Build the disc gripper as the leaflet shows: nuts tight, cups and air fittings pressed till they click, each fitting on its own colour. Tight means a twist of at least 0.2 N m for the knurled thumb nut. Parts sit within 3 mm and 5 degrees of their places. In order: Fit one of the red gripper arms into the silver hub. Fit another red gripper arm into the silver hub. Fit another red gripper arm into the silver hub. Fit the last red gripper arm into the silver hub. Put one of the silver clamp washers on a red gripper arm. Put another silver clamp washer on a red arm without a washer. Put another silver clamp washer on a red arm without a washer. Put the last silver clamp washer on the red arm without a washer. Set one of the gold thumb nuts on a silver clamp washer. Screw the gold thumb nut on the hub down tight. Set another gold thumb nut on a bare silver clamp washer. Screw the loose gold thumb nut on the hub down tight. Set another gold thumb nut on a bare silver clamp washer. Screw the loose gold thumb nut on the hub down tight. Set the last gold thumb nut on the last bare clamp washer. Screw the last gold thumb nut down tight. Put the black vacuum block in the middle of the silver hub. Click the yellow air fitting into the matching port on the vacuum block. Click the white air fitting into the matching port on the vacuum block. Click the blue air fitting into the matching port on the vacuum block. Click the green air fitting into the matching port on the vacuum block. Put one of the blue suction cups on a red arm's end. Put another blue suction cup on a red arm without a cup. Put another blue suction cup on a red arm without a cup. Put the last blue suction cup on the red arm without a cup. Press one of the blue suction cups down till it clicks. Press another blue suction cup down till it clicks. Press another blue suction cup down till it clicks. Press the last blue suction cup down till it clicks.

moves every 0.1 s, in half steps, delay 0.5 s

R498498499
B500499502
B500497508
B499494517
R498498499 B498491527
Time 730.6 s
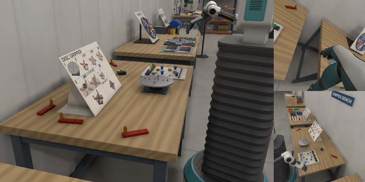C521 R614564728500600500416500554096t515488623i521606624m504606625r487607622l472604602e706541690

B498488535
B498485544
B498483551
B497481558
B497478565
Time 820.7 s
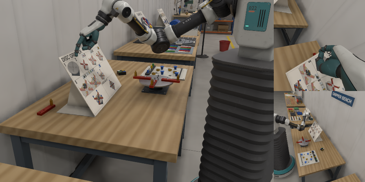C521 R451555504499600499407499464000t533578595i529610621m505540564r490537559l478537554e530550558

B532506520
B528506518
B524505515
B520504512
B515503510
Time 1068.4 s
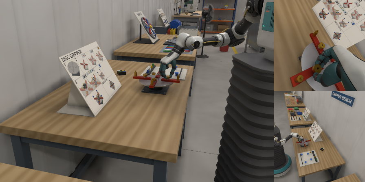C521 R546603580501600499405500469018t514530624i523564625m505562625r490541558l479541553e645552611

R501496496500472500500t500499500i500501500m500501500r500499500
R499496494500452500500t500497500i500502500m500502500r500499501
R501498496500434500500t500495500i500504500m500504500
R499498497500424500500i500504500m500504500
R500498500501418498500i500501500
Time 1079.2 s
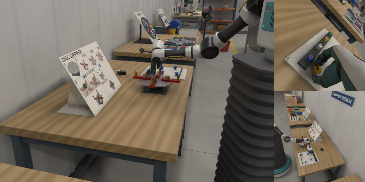C521 R531619648499600500504500600029t515525625i524569625m507569625r490540566l479539559e603564586

R501494498t501511496i499496498m499495497r500500497l500500498
R501488498t501514496i499494498m499494497
R501480498r500500497l501500497
R504474498t501512497m500494498r500500497l501501497
R502470497
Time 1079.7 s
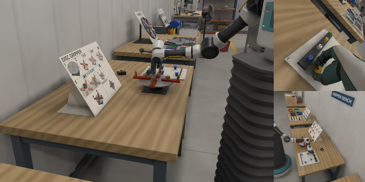C521 R531619648499600500504500600020t515529625i524564626m507565626r490540566l479539559e603564586

R502470497r500500497l500500498
R501478498r500500497l500500498
hold
Rt500512497r500501498l500501498
hold
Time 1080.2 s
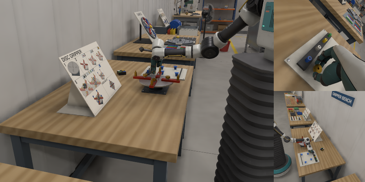C521 R531617648499600500504500600018t515531624i524564625m506565625r490540562l479539556e604564587

hold
R501468498500480500500r500501499l500501499
R501442498500458500500
R504428498500440500500
R502434494500436500500r499501499l500501499
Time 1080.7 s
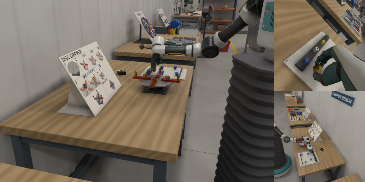C521 R531614648499600500504500600019t515531624i524564625m506565625r490540558l479540553e605563588

R499438490500432500500
R494442484500430500500
R491450477500430500500
R487458472500430500500
R484472466499432502500
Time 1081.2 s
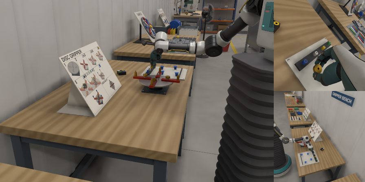C521 R531606648499600500481500598018t515531625i524564625m506565625r490541557l478541552e613562595

R483482460499432502500
R486490457497432501500
R487494455499430502500
R491496456499430502500
R497498455499432502500
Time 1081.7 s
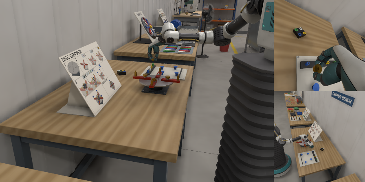C521 R529593644500600500430500571018t515531625i524564625m506565625r490542556l478542551e627549611

R503496456500432500500
R506496456500432500500
R508496455499432502500
R509496453497430501500
R511496455498430499500
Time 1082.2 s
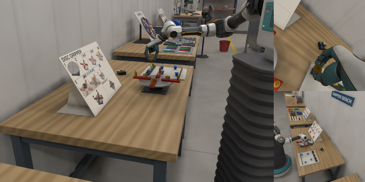C521 R526592634500600500402500520018t515531625i524564625m506565625r490542556l478542551e630540617

R512496453498432499500
R513496451500432500500
R516496451499432502500
R516496448500432500500
R517498446500430500500
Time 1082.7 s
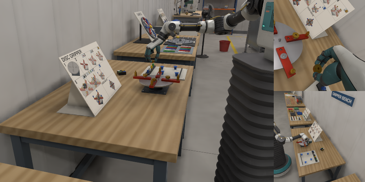C521 R528592624500600500407499463018t515531625i524564625m506565625r490542556l478542551e628537618

R518504445500430500500
R518514445498434499500
R514530457499444497500
R509542472501456498500
R504532486500476500500
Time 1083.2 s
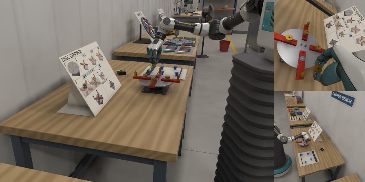C521 R531592612500600499443499418018t515531625i524564625m506565625r490542556l478542551e619544612

hold
hold
R504494498501500498500
hold
hold
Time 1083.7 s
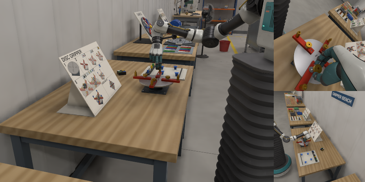C521 R534597601500600498491498400018t515531625i524564625m506565625r490542556l478542551e608552601

hold
R502502497501500503500
R503506495502500504500
R505506496
R504504498
